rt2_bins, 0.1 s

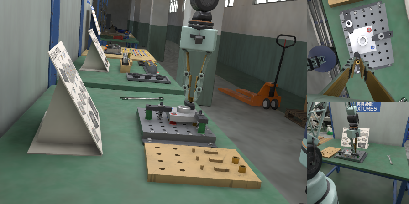R 650 30 107, 0 0 -100, 93 -36 0, 16. Camera 944 1317 351, -12 -97 -22, -99 10 10

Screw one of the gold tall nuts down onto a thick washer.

0 128 128 128 128 128 98 238
